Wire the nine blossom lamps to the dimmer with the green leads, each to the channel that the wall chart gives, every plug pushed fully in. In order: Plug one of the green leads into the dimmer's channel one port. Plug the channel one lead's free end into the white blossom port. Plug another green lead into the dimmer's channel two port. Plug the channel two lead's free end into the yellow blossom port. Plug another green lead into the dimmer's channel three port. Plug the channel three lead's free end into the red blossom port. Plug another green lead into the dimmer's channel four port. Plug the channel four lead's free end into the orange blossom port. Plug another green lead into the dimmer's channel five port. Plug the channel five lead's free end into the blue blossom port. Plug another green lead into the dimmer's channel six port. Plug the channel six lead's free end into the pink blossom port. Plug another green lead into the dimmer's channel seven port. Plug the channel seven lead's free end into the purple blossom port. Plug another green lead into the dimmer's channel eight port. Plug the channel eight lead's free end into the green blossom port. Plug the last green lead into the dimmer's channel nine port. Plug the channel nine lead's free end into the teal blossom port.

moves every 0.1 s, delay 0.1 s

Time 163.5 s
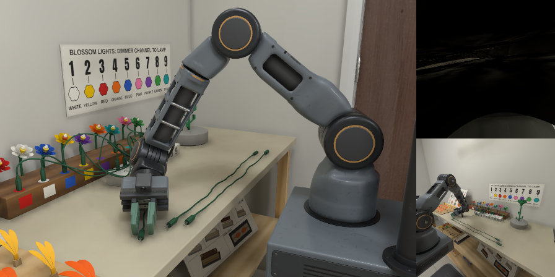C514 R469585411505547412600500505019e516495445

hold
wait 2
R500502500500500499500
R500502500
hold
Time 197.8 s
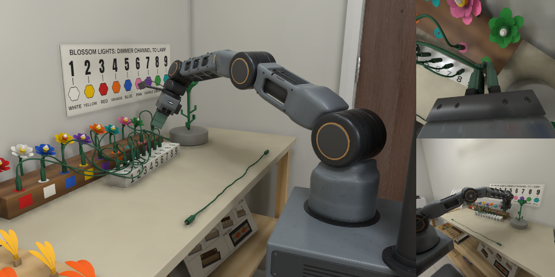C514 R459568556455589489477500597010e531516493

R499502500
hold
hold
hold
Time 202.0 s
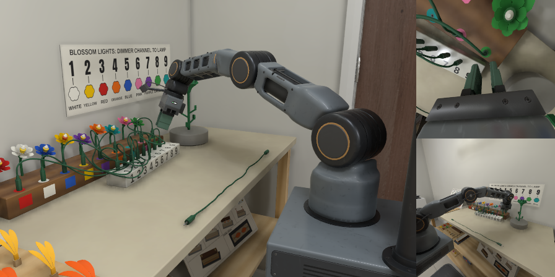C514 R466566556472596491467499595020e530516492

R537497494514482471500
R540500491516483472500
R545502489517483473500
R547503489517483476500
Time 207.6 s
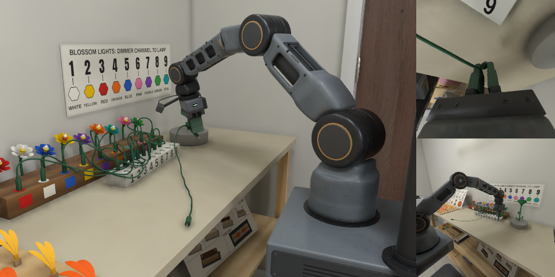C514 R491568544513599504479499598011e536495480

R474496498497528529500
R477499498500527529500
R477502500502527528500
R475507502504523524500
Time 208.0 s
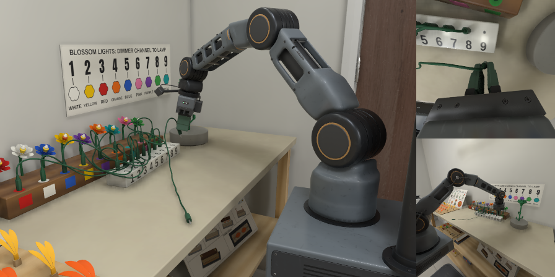C514 R479567544471596506518500598011e541490478

R475510504505519518500
R480510505503512510500
R487508504501505504500
R493506503
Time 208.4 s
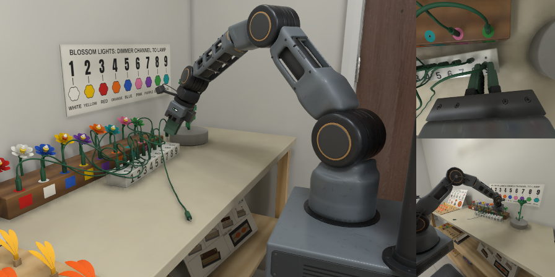C514 R470571545457589516536500593011e539490478

hold
hold
R500501500
R500501500500500501500
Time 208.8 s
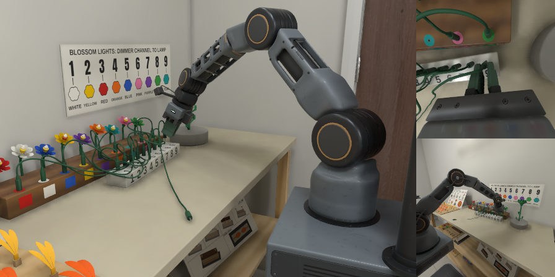C514 R470571546457589517536500593011e539491478

hold
hold
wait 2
R500502500
R500504501
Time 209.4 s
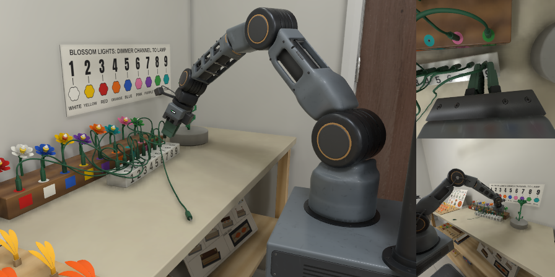C514 R470572546456588517536500593011e539491478

R500505501
R500505500
R500506500
R500506500
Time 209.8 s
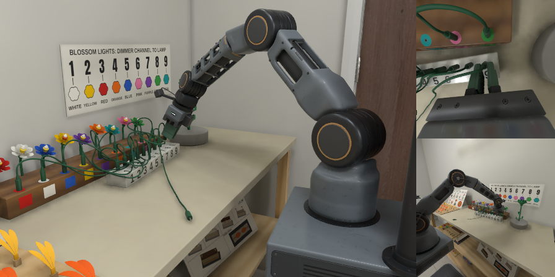C514 R470574546456588517536500593011e538492479

R500507500
R501508500
R501507500
R501508500
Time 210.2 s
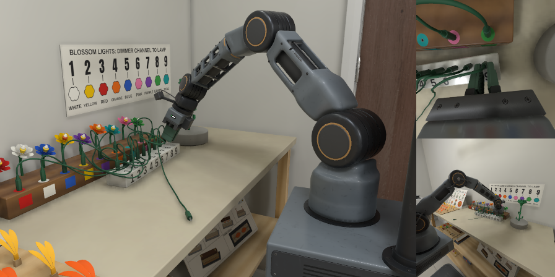C514 R469576546455588517536500593011e538493479

R501509500
R501510500
hold
R501507500
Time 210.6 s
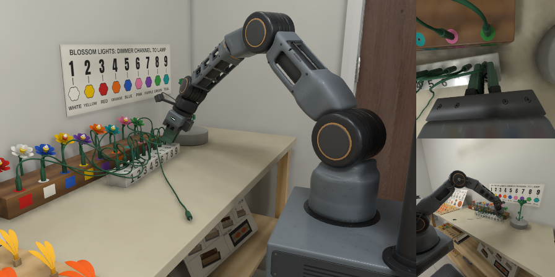C514 R469577546455588517536500593011e538493480

hold
hold
hold
hold
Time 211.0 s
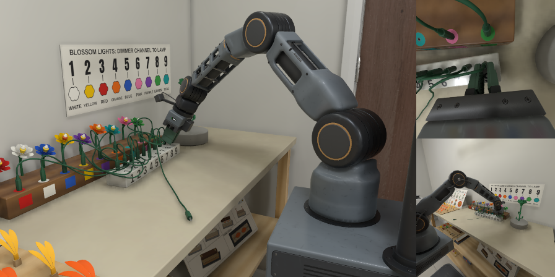C514 R469577546455588517536500593011e538493480

R501504500
R500501500500501498514
R500500500500500499509
hold
hold
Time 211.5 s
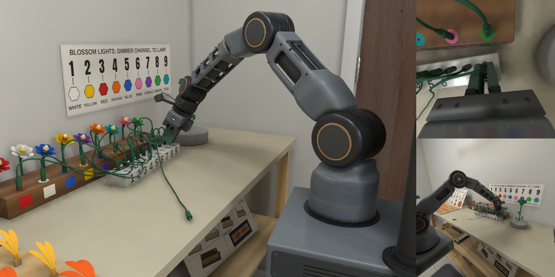C514 R469577546456588517536500593018e538493480

hold
hold
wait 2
R503494499
R506486497499501499500
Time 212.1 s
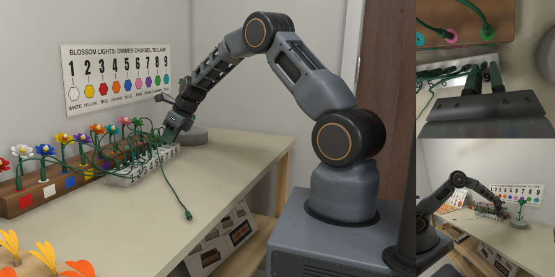C514 R469577546456588517536500593020e538493479

R508472492499502497500
R510460486498503495500
R510452476496506491500
R510449466493508487500
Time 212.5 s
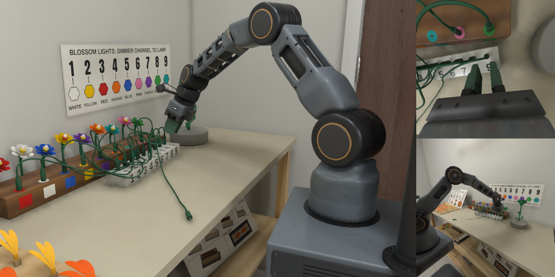C514 R473564541461591517539500592020e542485472

R509458455491511482500
R509470447488514479500
R508486442486515478500
R508499440485515478500
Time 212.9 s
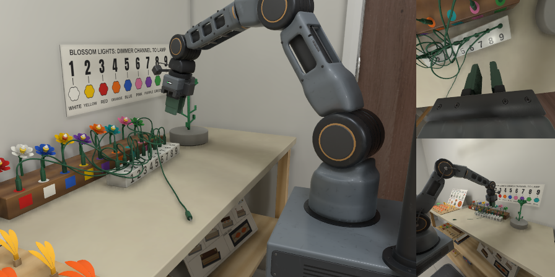C514 R477548522488599507555500583020e543479462

R508508441484514480500
R507514442483514481500
R507518443482514482500
R506521443481515483500
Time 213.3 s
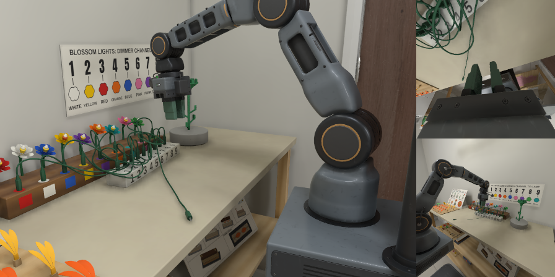C514 R481552497516598484572500570020e538480458

R507523444480515484500
R506524447480514486500
R506525447479514487500
R506525447478514488500
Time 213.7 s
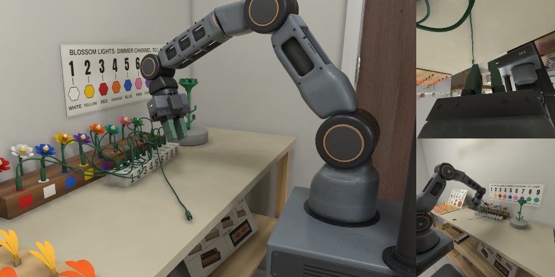C514 R483561474529584454585500553020e533484458

R506524448477514489500
R505523450477515490500
R505521456480514492500
R504518466483511494500
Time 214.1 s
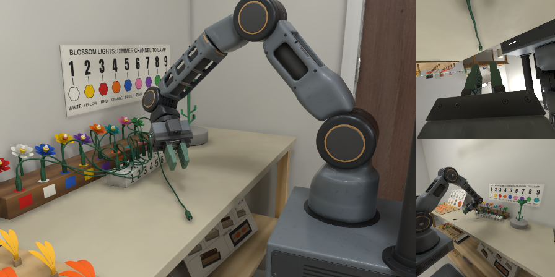C514 R486571452528560425594500534020e528488459

R503515479489507497500
R501512490494504499500
R500507496
R500504498
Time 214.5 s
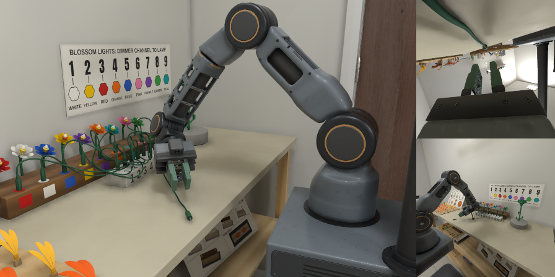C514 R487577444523547415597500526020e525491461

hold
hold
hold
R502500494
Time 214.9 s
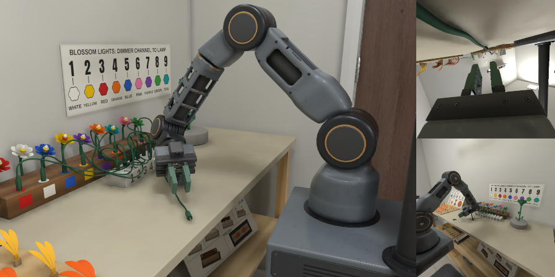C514 R487578444523547415597500526020e524491461

R505502487
R508505477500501500500
R509509472
R508514476500501500500
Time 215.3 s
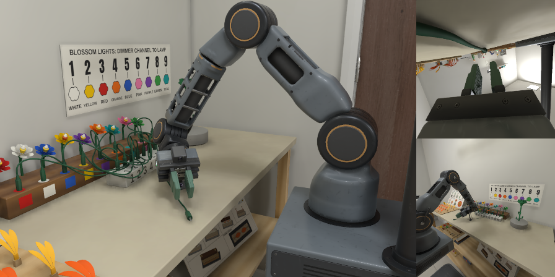C514 R490580435522547415597500525020e525489457

R506517485
R503514493
R501509497
R500505500
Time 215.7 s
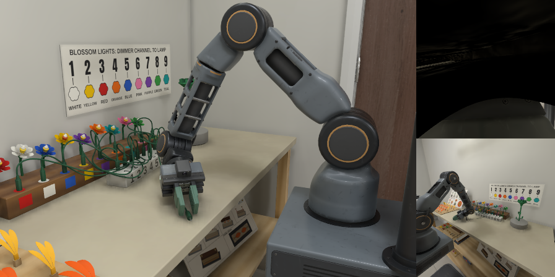C514 R491586431522547414597500525020e522491456

hold
R500502501500500500481
hold
hold
hold
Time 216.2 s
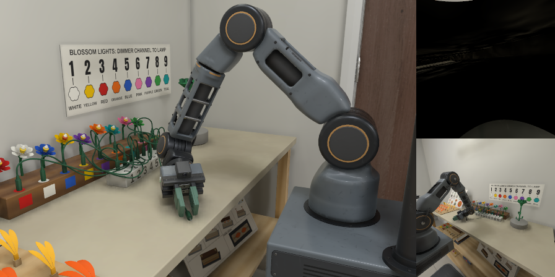C514 R491586431522546414597500525012e522492456

hold
hold
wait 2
R498496501502500500500
R496488504503499500500
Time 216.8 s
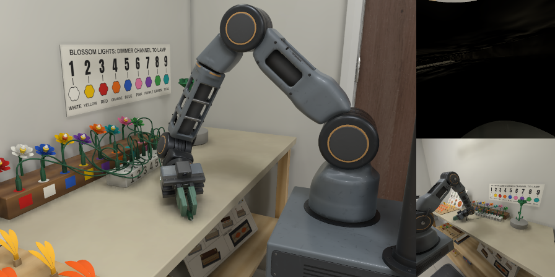C514 R491585431522547414597500525011e522491456

R491477515508496502500
R485471527513493504500
R479469536517490506500
R475468542519488507500
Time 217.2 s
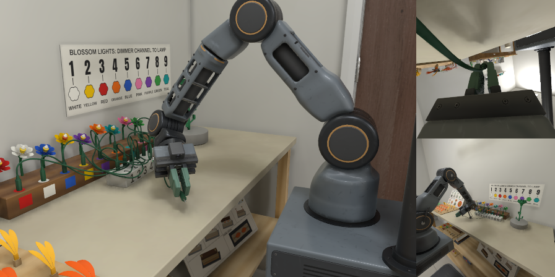C514 R485574442526562426594500534011e528485454

R474467545520488508500
R475467545519488509500
R476468544519488510500
R475468545519488511500
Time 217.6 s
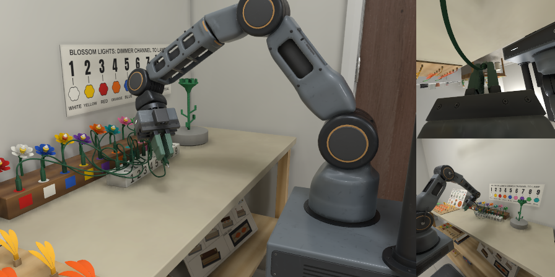C514 R474560461527584452587500550011e531484454

R475468545518488512500
R476470545517488512500
R477472546517488513500
R476473547517488515500
